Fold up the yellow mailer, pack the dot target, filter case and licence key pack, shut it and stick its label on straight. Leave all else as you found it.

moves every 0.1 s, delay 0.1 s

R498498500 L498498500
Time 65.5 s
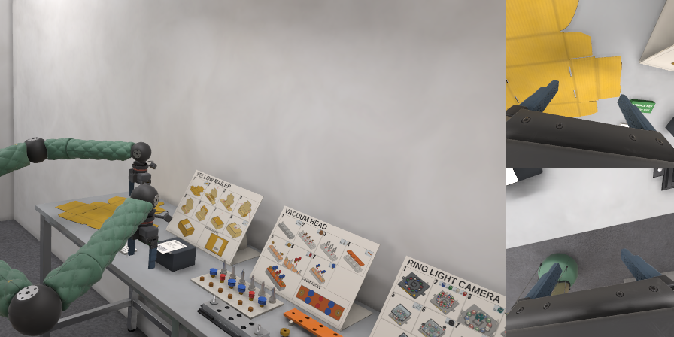C514 R431686627500600500571500430110e390668514 L394686781500600500571500430110e269645799

R498497500
R499495500e502494503 L498495500e507500497
R499491500e502490503 L499492500e507497497
R498488500e502486503 L499487500e508493497
R498485500e502483503 L498485499e508490497
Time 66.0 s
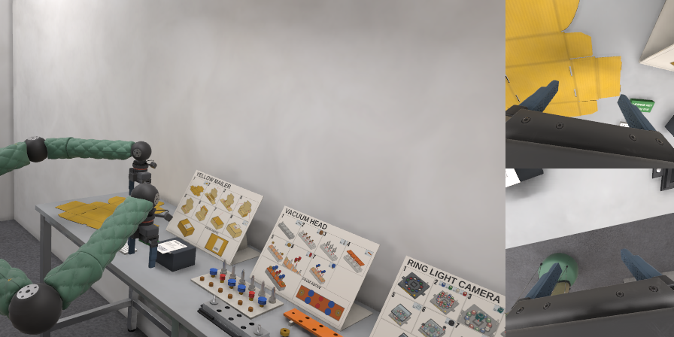C514 R431684627500600500571500430110e390666514 L394685781500600500571500430110e269644799

R498481500e502480503 L498481499e507486496
R499477500e502478504 L498478500e507484496
R499474500e503477504 L499475500e508483496
R498472500e503474504 L499472500e508480496
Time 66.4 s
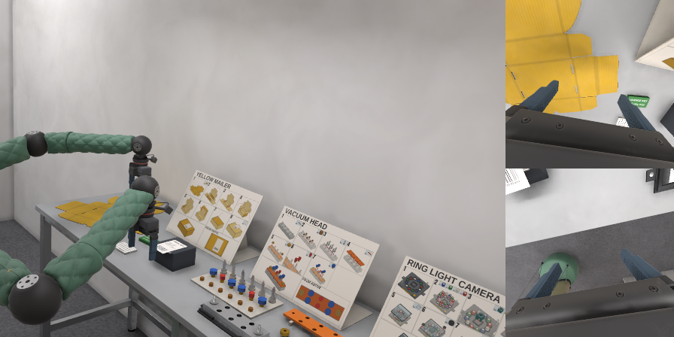C514 R431677627500600500571500430110e390660514 L394678781500600500571500430110e269637798

R498473500e503473504 L499473500e508480496
R498474500e502474503 L498475500e508481496
R499478500e502476503 L498478500e508483497
R499477500e502476503 L498478500e508483497
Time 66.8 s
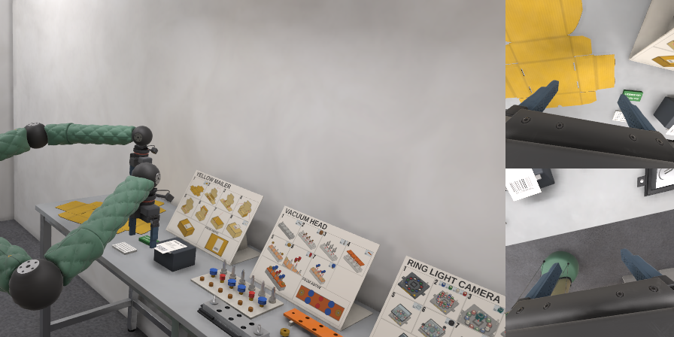C514 R431666627500600500571500430110e391650514 L394667781500600500571500430110e269627798

R498476500e502474503 L499476500e508481496
R498475500e502475503 L499476499e508481496
R498476499e502476503 L498477499e508482496
R498478499e502476503 L498478500e508483497
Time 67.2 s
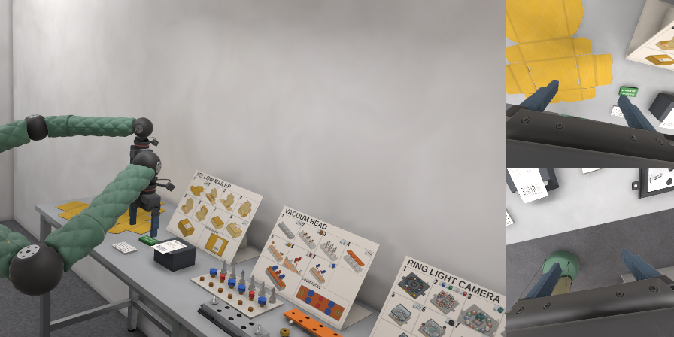C514 R431657627500600500571500430110e391641514 L394658781500600500571500430110e269618798

R498477500e503475504 L498477500e508483497
R498475500e503473504 L498475500e508481496
R498476500e503474504 L498476500e508481496
R498477500e503476504 L498478500e508482496
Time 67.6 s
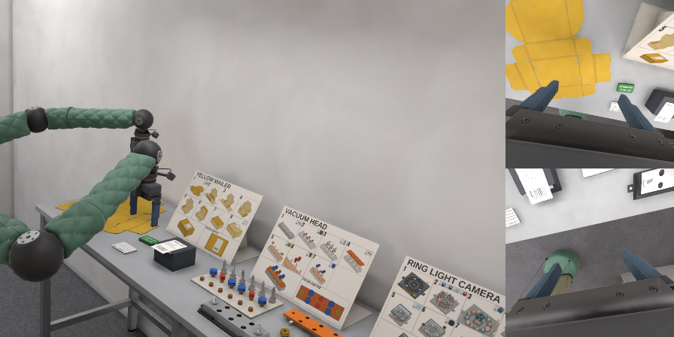C514 R431648627500600500571500430110e391632514 L394649781500600500571500430110e269609798

R499479500e503476504 L498478500e509483496
R499477500e503475504 L499478500e509483496
R498476500e503474504 L499477500e509482496
R498474500e503473504 L498474499e509480496
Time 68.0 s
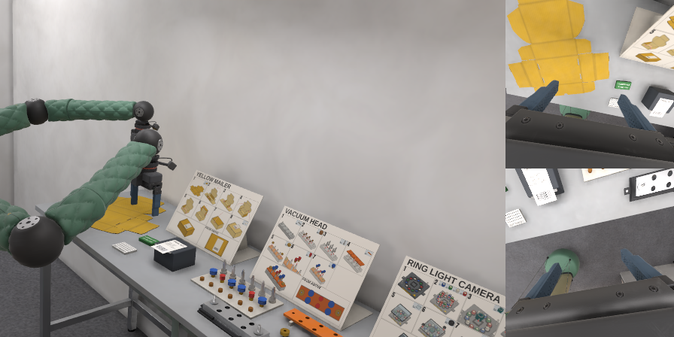C514 R431640627500600500571500430110e391623514 L394640781500600500571500430110e269600798

R498474500e503473504 L498474499e508480496
R498475500e503473504 L498475500e508481496
R498475500e503473504 L498475500e509481496
R498474500e503473504 L498475500e509480496
